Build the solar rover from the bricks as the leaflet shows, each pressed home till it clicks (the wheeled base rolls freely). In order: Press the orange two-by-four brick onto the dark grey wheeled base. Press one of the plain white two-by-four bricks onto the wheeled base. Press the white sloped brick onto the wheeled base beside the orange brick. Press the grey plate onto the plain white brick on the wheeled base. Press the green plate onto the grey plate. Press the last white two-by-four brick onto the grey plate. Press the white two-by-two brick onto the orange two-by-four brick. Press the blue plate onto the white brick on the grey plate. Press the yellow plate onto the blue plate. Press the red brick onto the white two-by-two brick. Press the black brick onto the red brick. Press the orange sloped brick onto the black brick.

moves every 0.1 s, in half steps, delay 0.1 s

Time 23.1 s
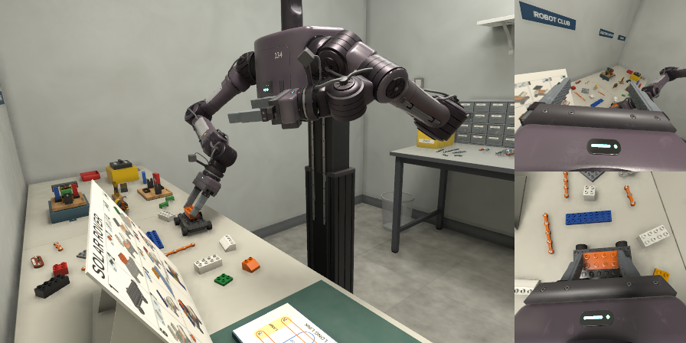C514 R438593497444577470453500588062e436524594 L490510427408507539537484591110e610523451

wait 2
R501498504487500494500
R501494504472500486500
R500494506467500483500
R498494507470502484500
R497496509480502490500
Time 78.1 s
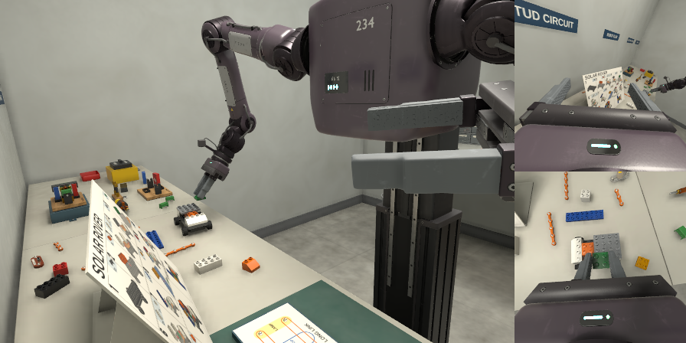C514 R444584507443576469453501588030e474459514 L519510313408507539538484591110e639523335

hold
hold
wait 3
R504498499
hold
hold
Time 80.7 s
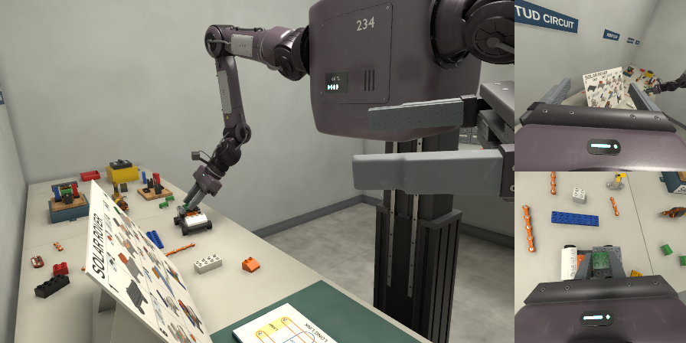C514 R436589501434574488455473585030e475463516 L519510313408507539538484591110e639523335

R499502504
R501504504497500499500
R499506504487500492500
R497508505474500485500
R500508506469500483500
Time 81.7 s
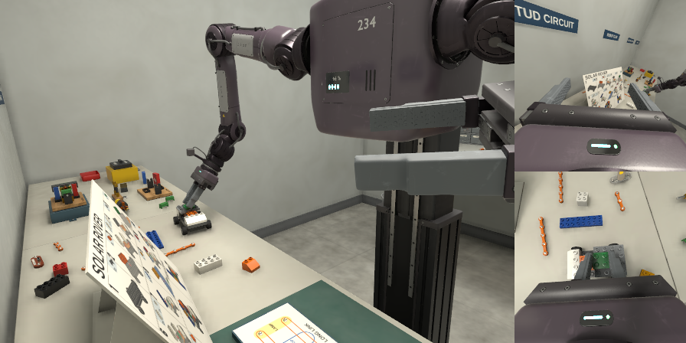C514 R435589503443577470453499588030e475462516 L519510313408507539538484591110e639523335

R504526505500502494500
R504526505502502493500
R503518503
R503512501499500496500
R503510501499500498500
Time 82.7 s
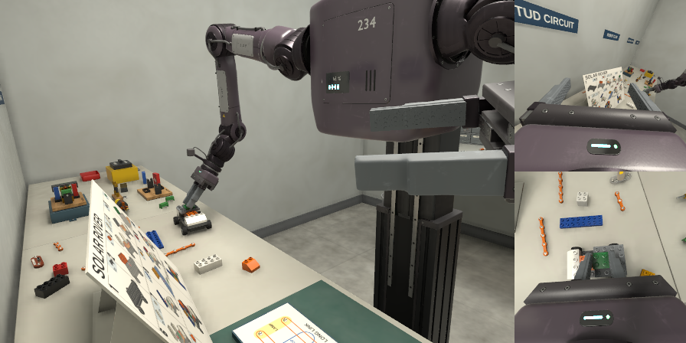C514 R435589503443577470453499588030e475462516 L519510313408507539538484591110e639523335

R501504502
R501496502
R503492501
R502488499
hold
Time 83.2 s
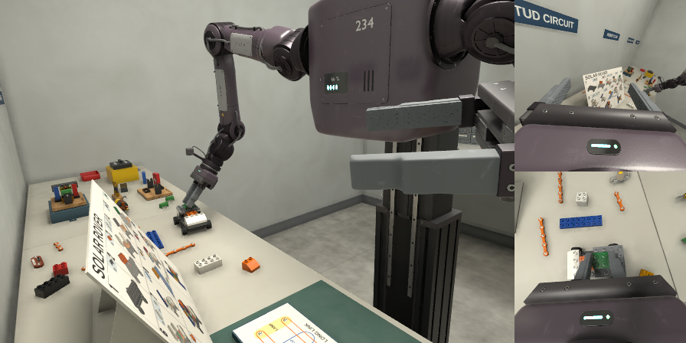C514 R435589503444577471453500588030e475461516 L518510313408507539538484591110e639523335

hold
hold
hold
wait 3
R504496499513500508500e494498494
R506496498526498517500
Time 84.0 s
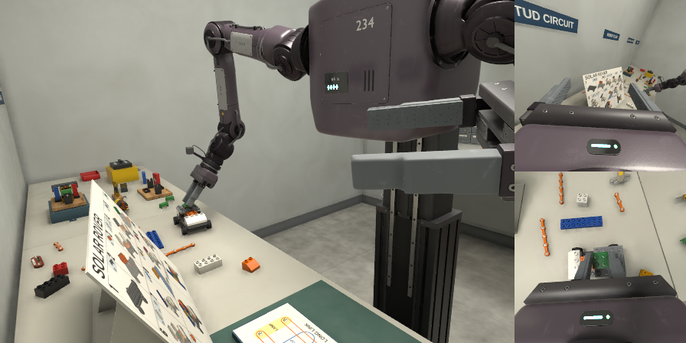C514 R435588503444577470453500588030e475460515 L519510313408507539538484591110e639523335

R506498498531498517500
R504502499528500516500
R502504499518500511500
R501506502
R501506502
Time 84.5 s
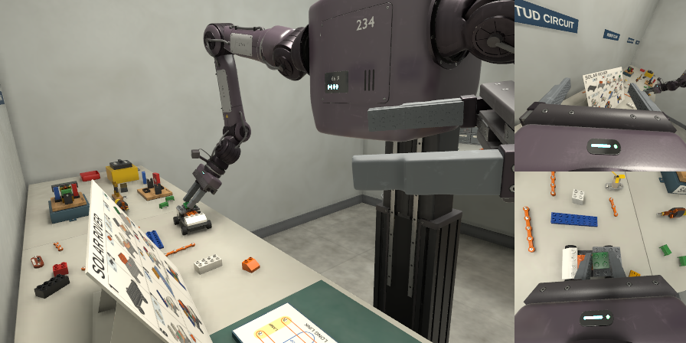C514 R436588502433574488454473585030e475462516 L519510313408507539538484591110e639523336

R501502502
R501500504
R501500504
R501502504
R501504504497500499500
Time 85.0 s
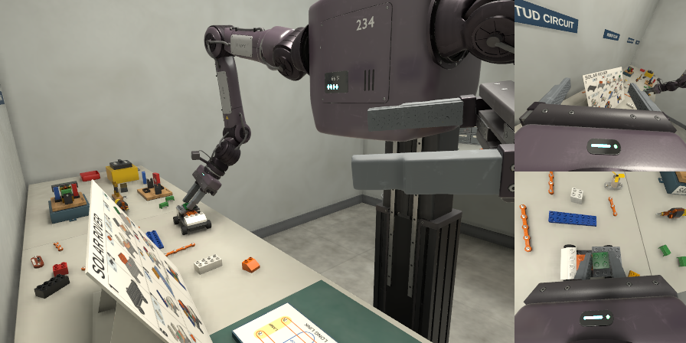C514 R435589503433573488454472584030e475463516 L519510313408507539538484591110e639523336

R499504504487500492500
R499504504474500485500
R500504506469500483500
R502502508471500482500
R504504505482500489500
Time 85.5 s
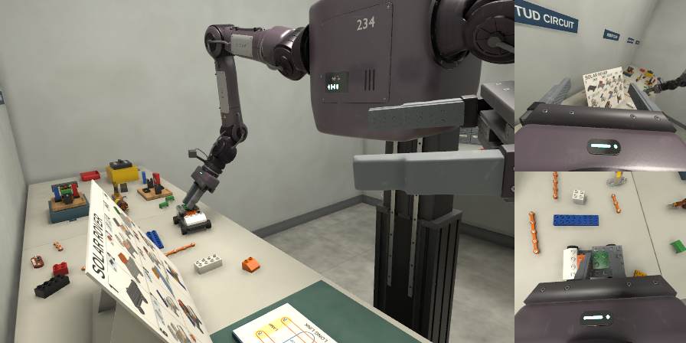C514 R435590504440576475452491587030e475463516 L519510313408507539538484591110e639523336

R503508503494500496500
R505512503
R505516503
R505516503501500496500
R505516503503500495500
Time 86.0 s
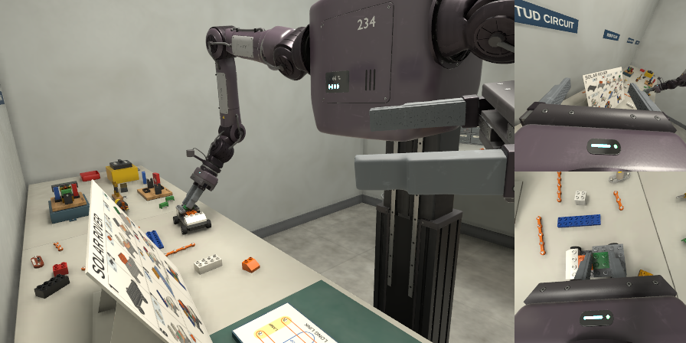C514 R435590504443576469452500588030e476464517 L519510313408507539538484591110e639523336

R503508503
R503502501499500498500
R503500501
hold
R504500499500500500500
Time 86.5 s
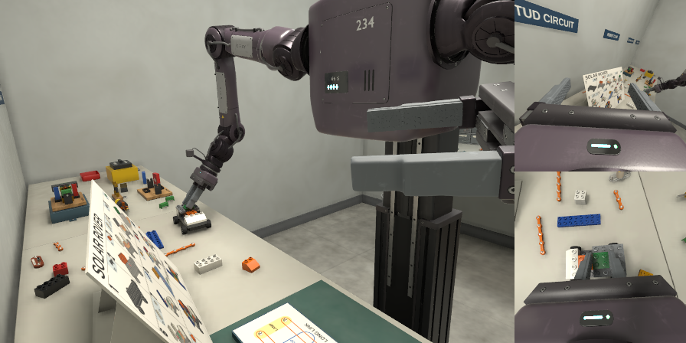C514 R434590505444577469452500588030e475463517 L518510313408507539538484591110e639523335

hold
hold
hold
hold
R503500501500502500523
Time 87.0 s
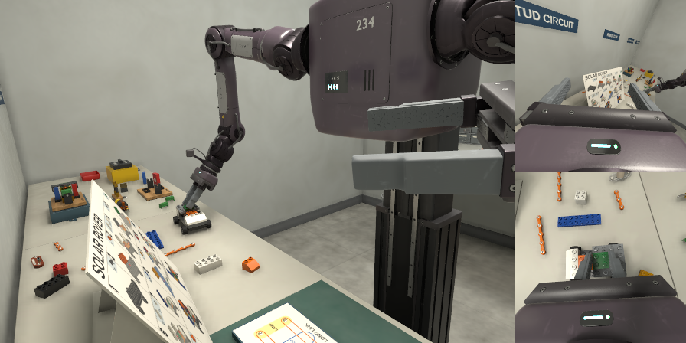C514 R435590504444577469452500588030e475463517 L519510313408507539538484591110e639523336

hold
hold
hold
hold
hold
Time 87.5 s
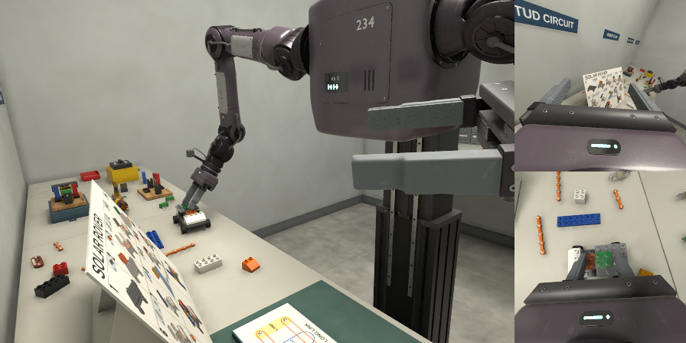C514 R435591505444577470453500588053e476463517 L519510313408507539538484591110e639523336

R500496500
R502480499
R503460495
R509452476500498500500
R519454454500496500500e489452466
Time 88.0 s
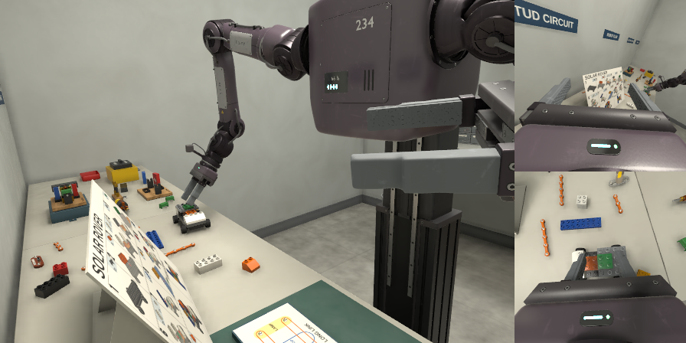C514 R435585504444577470452500588053e475459514 L519510313408507539538484591110e639523336

R526468431500496500500e488466468
R533484414501496497500
R535498407501496497500
R535506407501496497500
R536510409501496497500
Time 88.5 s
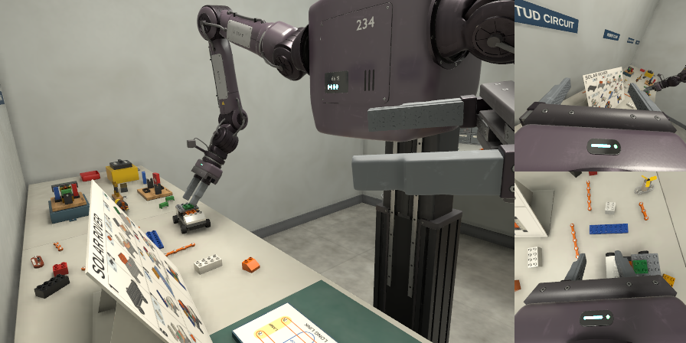C514 R443580482446578468449500586053e473451508 L519510313408507539538484591110e639523336

R536512409499494498500
R535512407499494498500
R536514409501496497500e502548525
R537516406501496497500
R536520409501496497500
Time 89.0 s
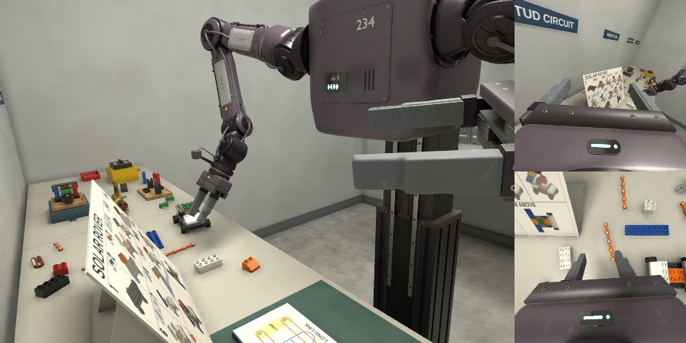C514 R452584456449580467446500584053e473460513 L519510313408507539538484591110e639523336

R532524416499496498500
R529528426499496498500
R524536444502496499500
R517540461e555608516
R510534478497498499500e534566502
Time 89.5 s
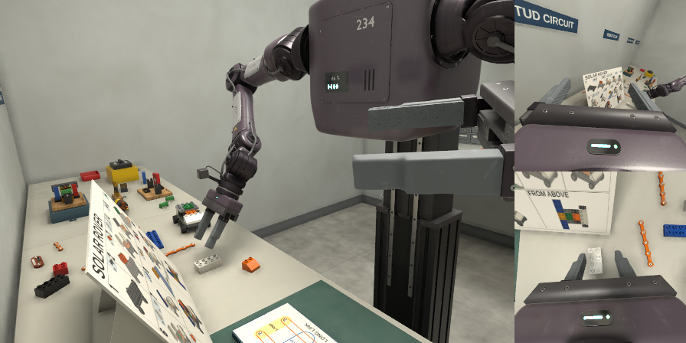C514 R459592436451581467443499582053e488493527 L519510313408507539538484591110e639523336

R503526491e521536500
R503516501
R503504501500500500500
hold
hold
